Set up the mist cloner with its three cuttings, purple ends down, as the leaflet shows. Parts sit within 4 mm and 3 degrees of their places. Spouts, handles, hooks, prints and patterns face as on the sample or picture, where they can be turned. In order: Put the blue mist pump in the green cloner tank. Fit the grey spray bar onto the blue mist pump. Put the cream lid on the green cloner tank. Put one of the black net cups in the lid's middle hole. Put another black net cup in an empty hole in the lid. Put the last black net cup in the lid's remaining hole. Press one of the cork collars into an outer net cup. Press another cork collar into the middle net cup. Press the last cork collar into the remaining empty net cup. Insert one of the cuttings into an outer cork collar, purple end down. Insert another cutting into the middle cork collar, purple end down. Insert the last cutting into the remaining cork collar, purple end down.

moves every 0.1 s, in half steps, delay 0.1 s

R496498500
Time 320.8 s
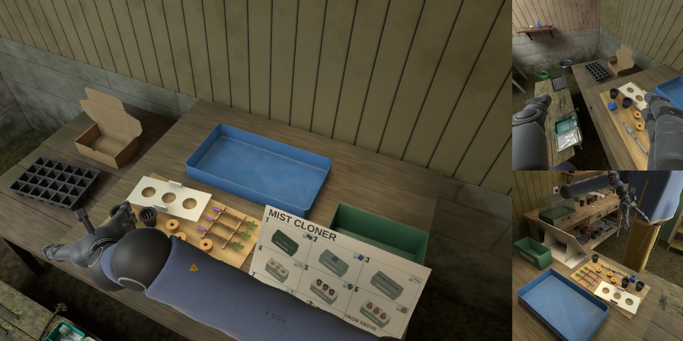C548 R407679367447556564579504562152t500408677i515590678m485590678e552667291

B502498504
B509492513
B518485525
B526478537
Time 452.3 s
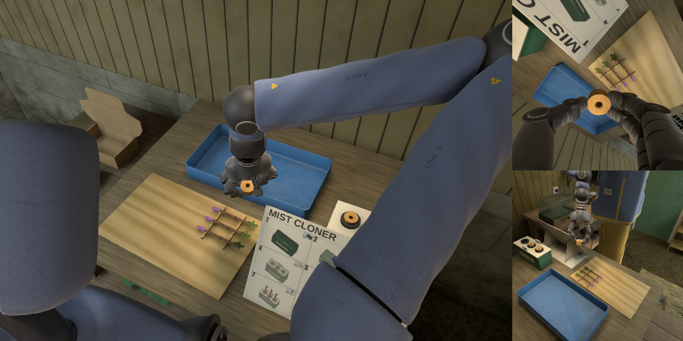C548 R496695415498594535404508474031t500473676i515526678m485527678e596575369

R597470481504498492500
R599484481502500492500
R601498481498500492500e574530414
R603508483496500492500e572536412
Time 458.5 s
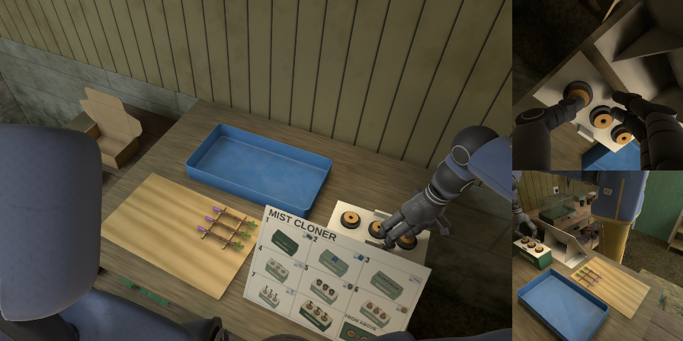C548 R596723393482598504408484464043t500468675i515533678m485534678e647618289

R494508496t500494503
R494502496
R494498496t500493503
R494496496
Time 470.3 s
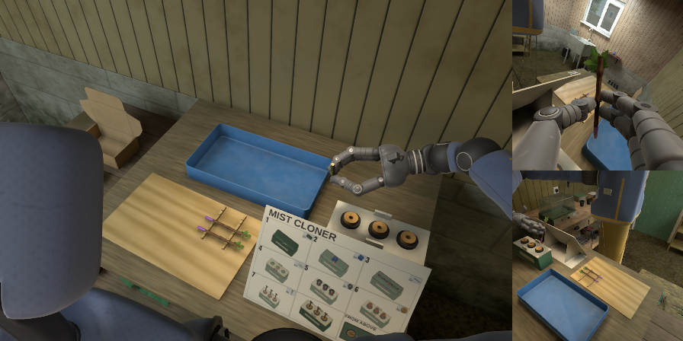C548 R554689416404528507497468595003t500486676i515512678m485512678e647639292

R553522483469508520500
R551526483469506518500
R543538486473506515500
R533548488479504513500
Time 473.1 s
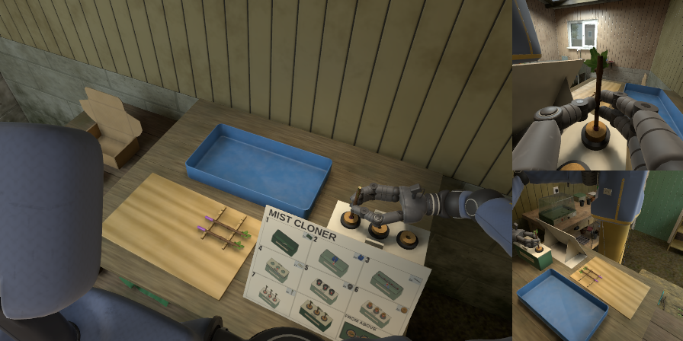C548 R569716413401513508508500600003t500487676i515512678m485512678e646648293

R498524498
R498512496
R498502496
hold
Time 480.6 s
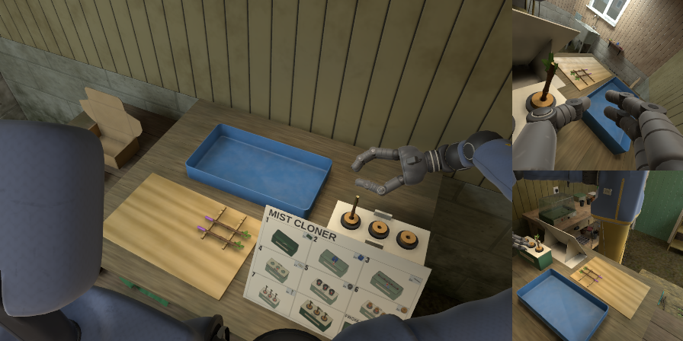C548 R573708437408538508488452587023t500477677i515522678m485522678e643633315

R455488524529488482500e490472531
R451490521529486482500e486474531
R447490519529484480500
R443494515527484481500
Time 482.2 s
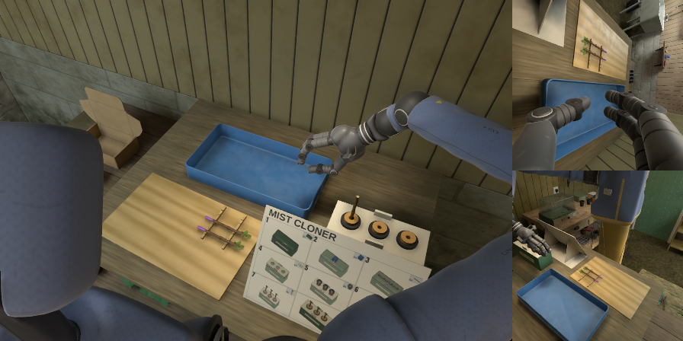C548 R538707446428569509436429530023t500477677i515522678m485522678e634616333

R486500497504496498500
R476502495508492494500
R464506494513486489500
R454510492519482485500
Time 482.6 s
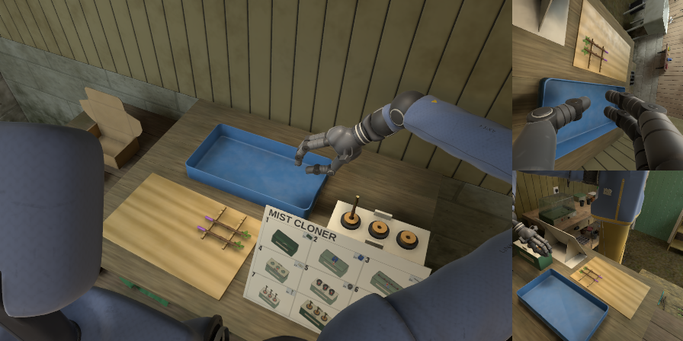C548 R534708446430570509433430524023t500477677i515522678m485522678e634615335

R445514491519480483500e478478535
R443516489519478481500
R443518487521476481500
R445522485521476481500
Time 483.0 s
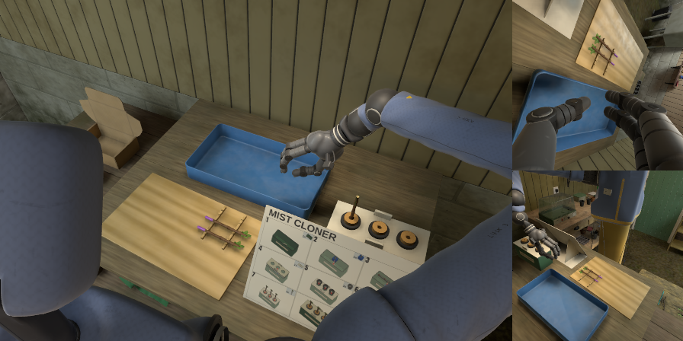C548 R522713444439579509421439499023t500477677i515522678m485522678e628609344

R447522485519474483500
R445522483517474483500e468480544
R445522483517474481500
R445524481517474481500
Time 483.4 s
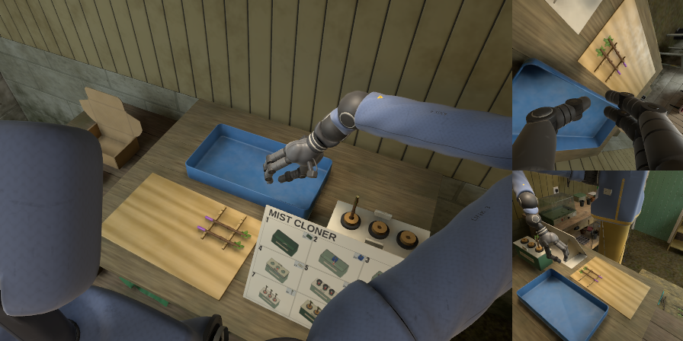C548 R511719441448585509416452475023t500477677i515522678m485522678e621605353

R447526479515472481500
R449528479515472481500
R449528481515472481500e451482553
R449528479513472481500e449482553
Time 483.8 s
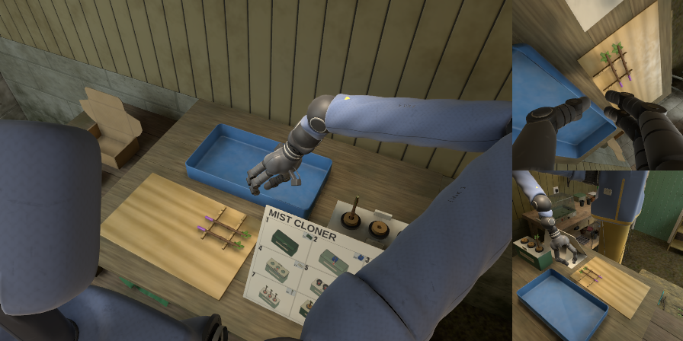C548 R501725437457590509418466455023t500477677i515522678m485522678e615602361

R447526479513472481500e443486555
R447528479511472481500e441488555
R449528481511472481500e437488555
R449530479509470482500e433490555
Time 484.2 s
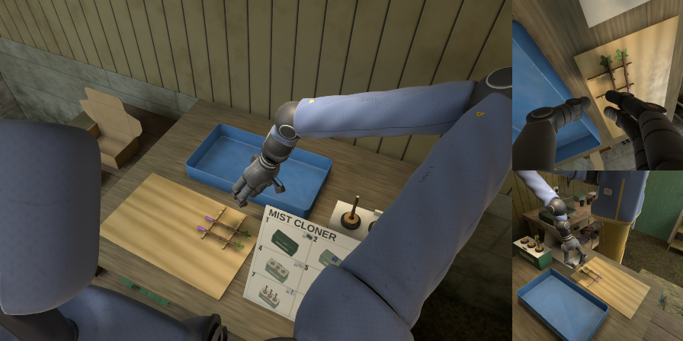C548 R491732433468594509426482435023t500477677i515522678m485522678e602598374

R447528479509470482500e427492556
R447528479507470482500e425490554
R451526478507472484500e422494550
R455524482505474484500e426498546
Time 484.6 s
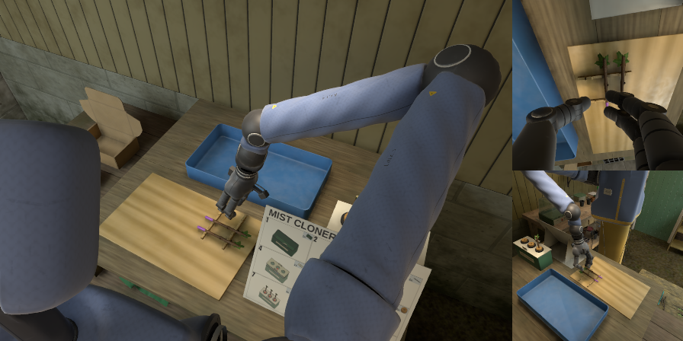C548 R479740429480598509444496418023t500477677i515522678m485522678e581595389

R467516486503482488500e450510533
R480510491504488492500e477522519
R490504495e500526508
Re510526501
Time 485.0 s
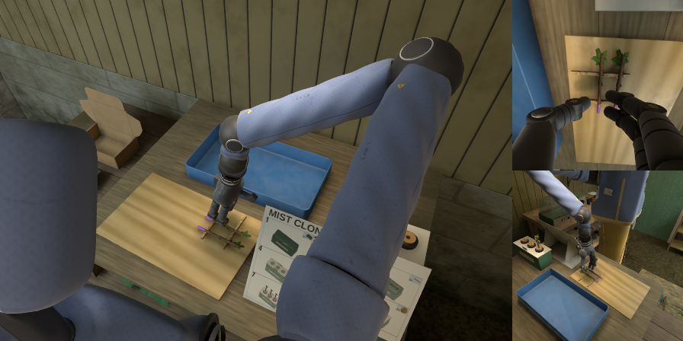C548 R474743427486599510452502412023t500477677i515522678m485522678e574596394

R496498498500500500500
hold
hold
hold
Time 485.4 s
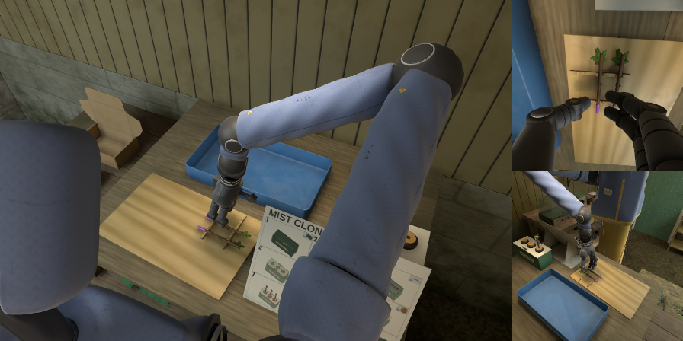C548 R474743427486598509453502412023t500477677i515522678m485522678e574599395

hold
hold
R500498498
R500498498
hold
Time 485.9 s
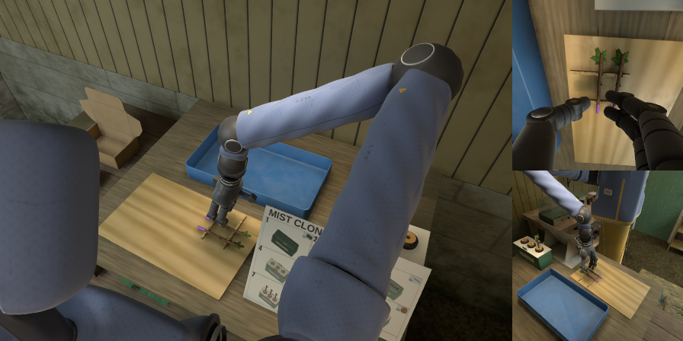C548 R474743427486598510452502412023t500477677i515522678m485522678e574599394

hold
R498512498496498500500
R498526500490498501500
R496542500484498503500
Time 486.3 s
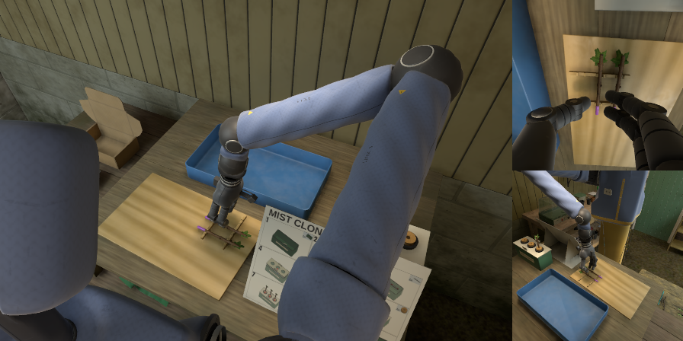C548 R474745427485599507453500412023t500477677i515522678m485522678e575600395

R496554500482500503500
R496552500484500503500
R496542498488498501500
R498530496e492522508
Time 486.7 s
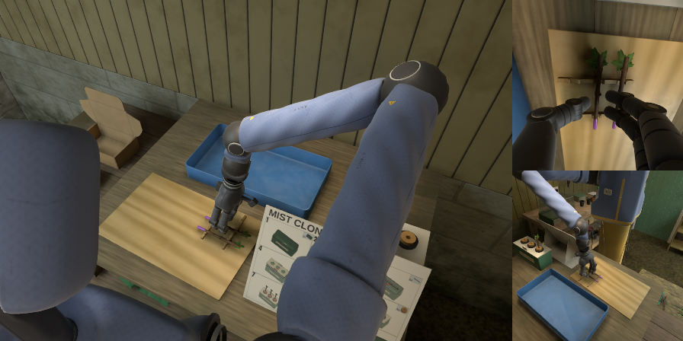C548 R474756427483598495454487412023t500477677i515522678m485522678e573610398

R498522498e494516506
R498510498e502512502
Rt500503501i500496500m500495500e504510500
Rt500504501i500495500m500494500
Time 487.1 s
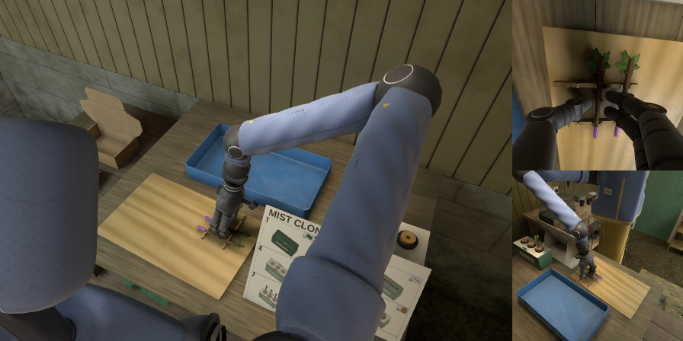C548 R474760427484598494454487412022t500478676i515522678m485522678e571613399

Ri500495500
R496504496498500502500t500505500i500495500m500494500
Rt500505500i500495500m500494500
Rt500505500i500495500m500494500
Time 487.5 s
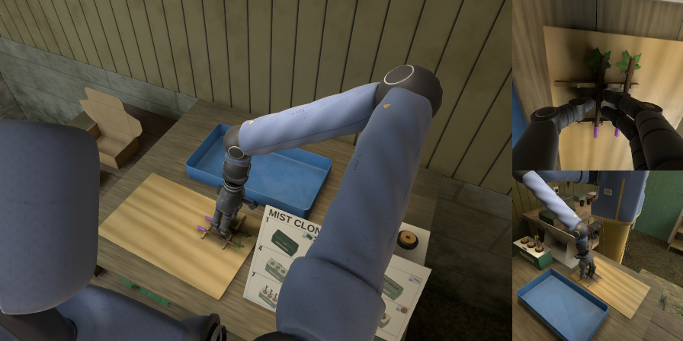C548 R474760427483598494454487412009t500484676i515516678m485515679e572613399

Rt500504500i500500499m500499499
Rt500504500m500500499
Rt500503499i500496499m500495498
Rt500506497i500491498m500491497
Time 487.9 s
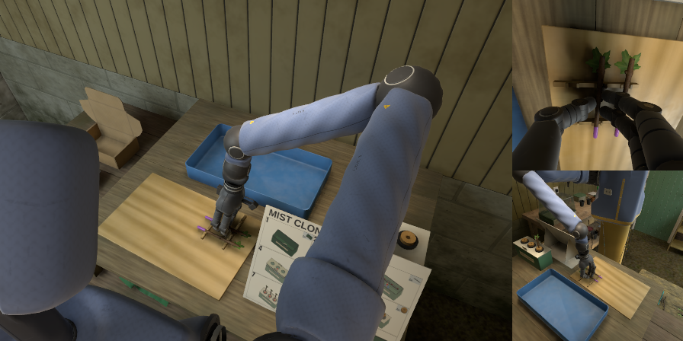C548 R474760427483598494454486412006t500487677i515516678m485514678e572613399

Rt500509496i500488497m500488496
hold
Rt500510496
R498502498i500491497
hold
R498498498
R498484498
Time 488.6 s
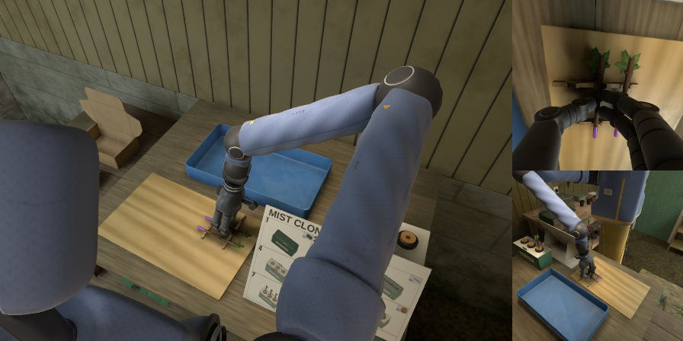C548 R474760427483598493454486412003t500487676i515513678m485512678e572613399

R500464498500502500500
R506444502500508502500e521466483
R514434503500516504500
R524434507500524506500
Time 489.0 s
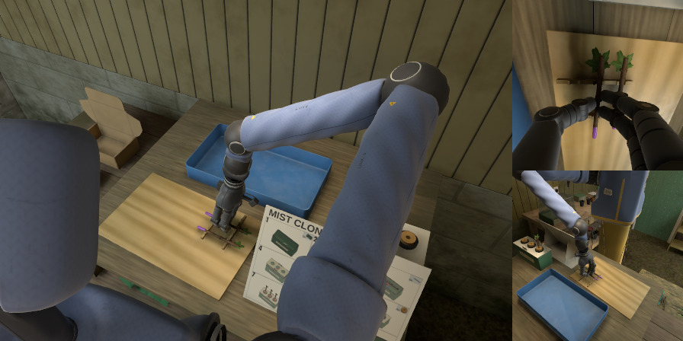C548 R474753427482598494452486413003t500487676i515513678m485512678e574609397

R535442510501532510500
R539448514501534512500
R539452514501534512500e569498448
R535450514499536512500e567496446
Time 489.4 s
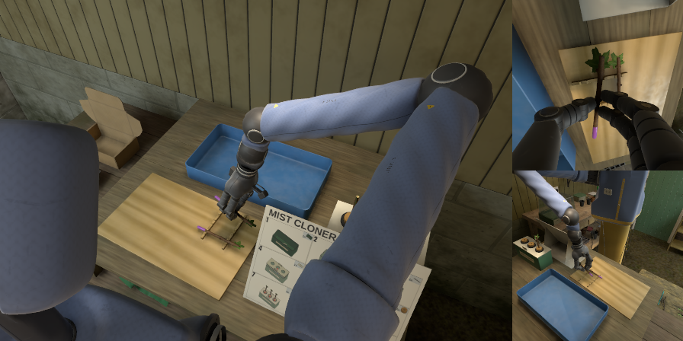C548 R482741430475597499435483426003t500487676i515513678m485511678e589605387

R535448512499536512500e565498445
R537448510497534514500
R537450512497534514500
R539452514497534514500
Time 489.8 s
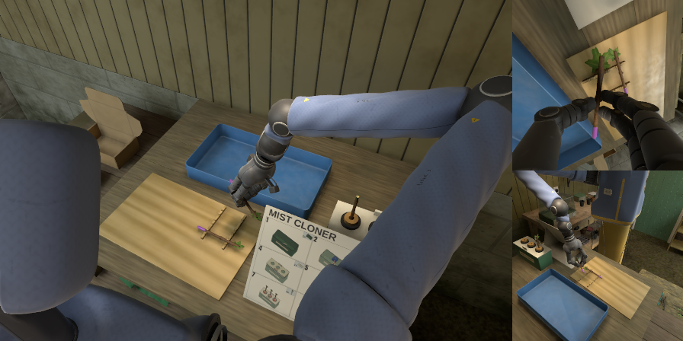C548 R491728433465593507418473449003t500487676i515513678m485511678e607604371

R537450514495532516500m500492497
R535450512495532516500e555508439
R537450512495532516500e553506437
R537448512493532516500
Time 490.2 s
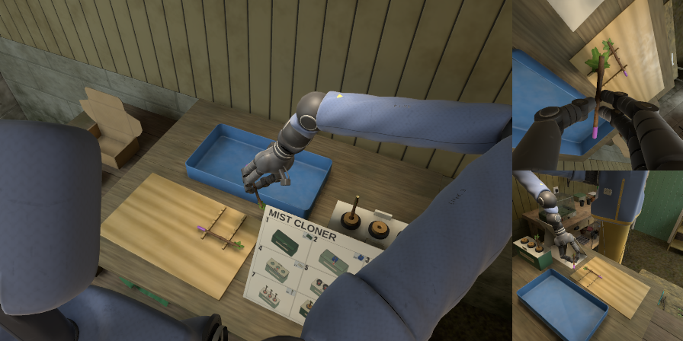C548 R499719436458590513412464469003t500487676i515513678m485512678e616605361

R537450512493532518500
R537452512493532518500
R537452512491530518500
R539452512491530520500e535514442
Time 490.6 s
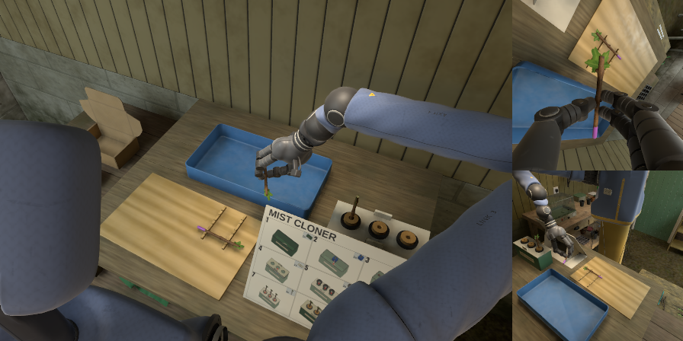C548 R508707440449584520414449496003t500487676i515513678m485512678e627608345

R539454512489530521500
R539454510489528521500
R538456508489528521500
R538460508489526521500
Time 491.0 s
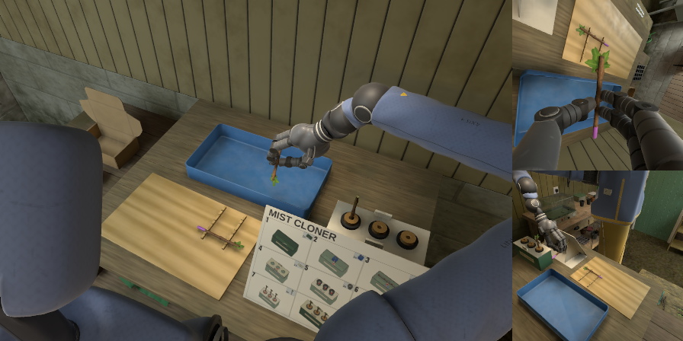C548 R517697443442577526425437519003t500487676i515513678m485512678e634611333

R534464506491522520500
R526474505493518514500
R516482501495512510500
R506490500
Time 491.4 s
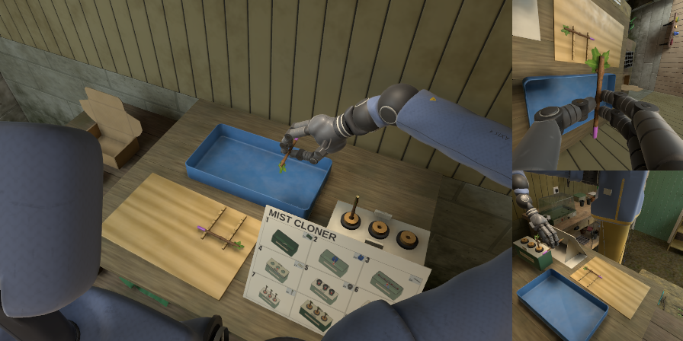C548 R524691444437572530436430533003t500487676i515513678m485512678e638614326

hold
hold
hold
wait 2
R494498498
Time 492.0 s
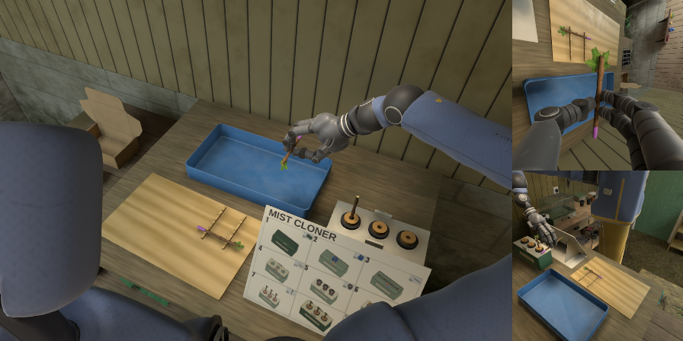C548 R525690444436571531439429536003t500487676i515513678m485512678e638615324

hold
hold
hold
R506492498498506504500
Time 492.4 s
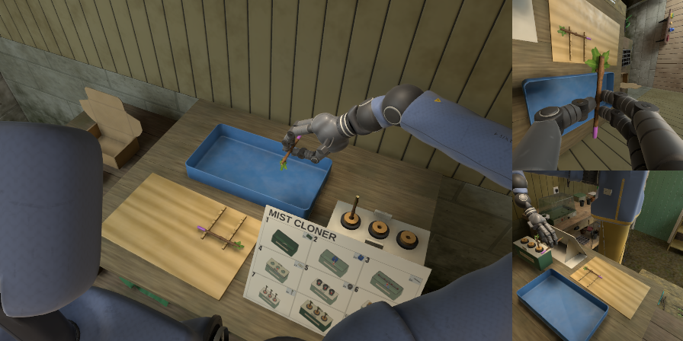C548 R525690444436571531439429536003t500487676i515513678m485512678e638615324

R516486499494510508500e507502480
R528480499491514514500
R538476500489520519500
R548480498487522523500
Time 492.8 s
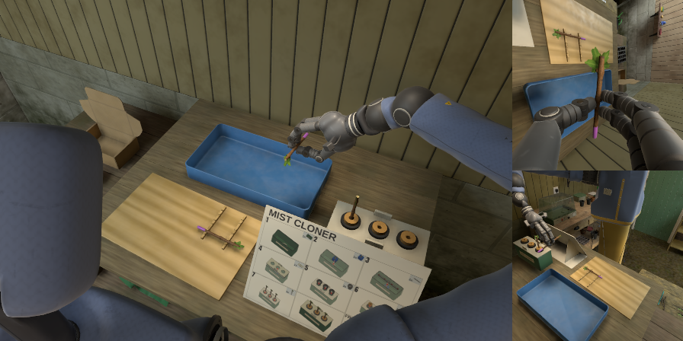C548 R530687445434567533448427544003t500487676i515513678m485512678e640616320

R552486491485522523500
R555494485483522525500
R553500477483522525500
R553506471483522525500e518528429
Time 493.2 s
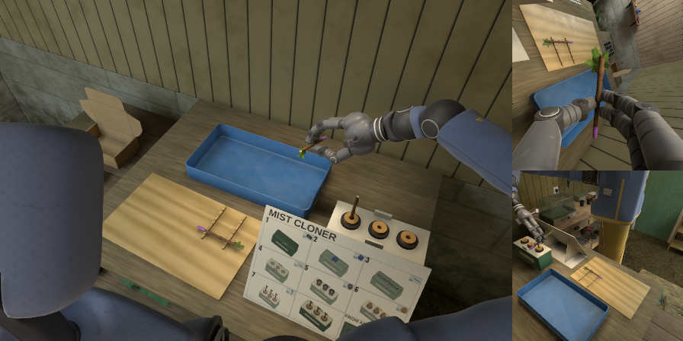C548 R542685443428559538471426560003t500487676i515513678m485512678e644622308

R550504467485520527500e514522427
R548506463483518527500e512526429
R546508464483518527500
R546510462481518527500
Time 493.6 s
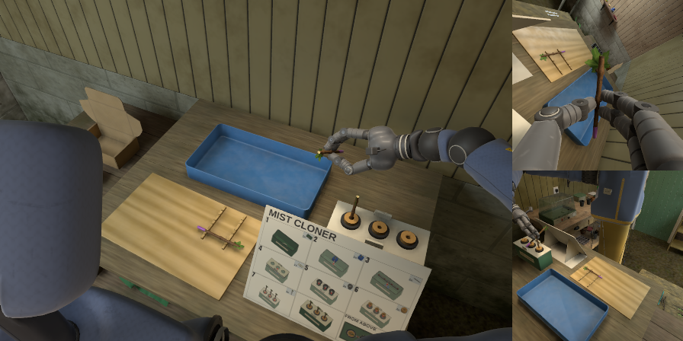C548 R554687435423548543499432573003t500487676i515513678m485512678e648629288

R546508460481516527500
R544508458481516527500t500511495i500491496m500493498
R542510458481514527500
R542510456481514529500
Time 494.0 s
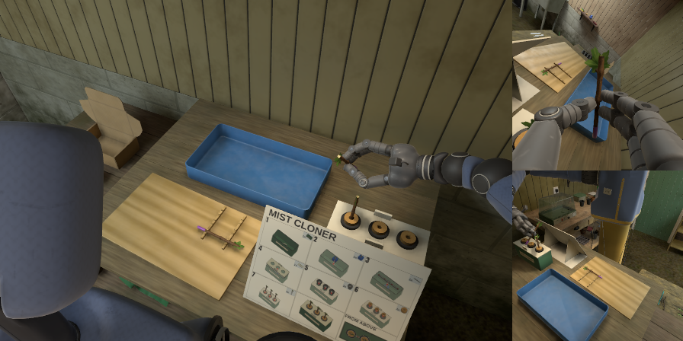C548 R563689427420539546519444580003t500487676i515513678m485512678e648632277

R544510456481512529500
R544510456481512529500
R542510456481512529500
R542510456479510529500
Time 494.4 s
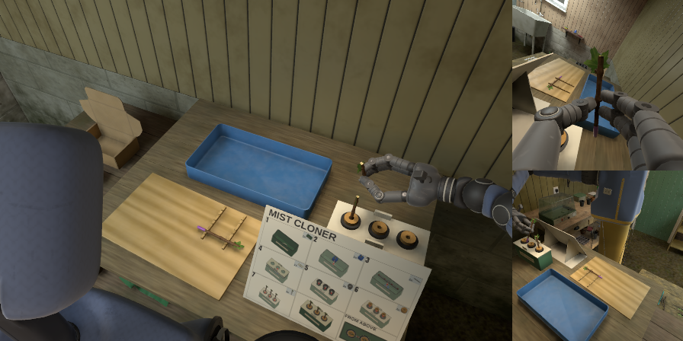C548 R573692418418528549537462585003t500487676i515513678m485512679e648635264

R542510456479508529500
R542512456479508529500
R540514456481506529500
R534526462483504525500
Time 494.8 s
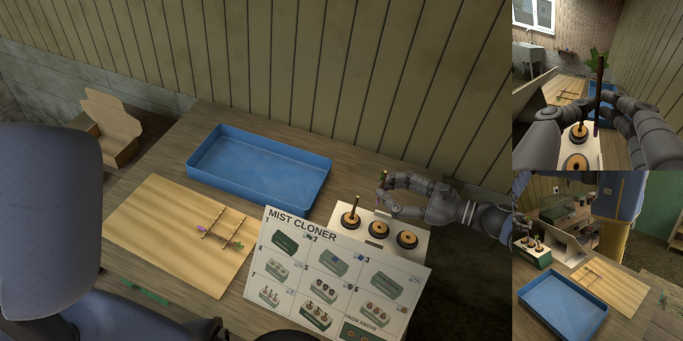C548 R584695407416516551550488586003t500487676i515513678m485512679e646636251

R525538471487504519500
R513540485493502510500
R502534494498500504500
R496518498
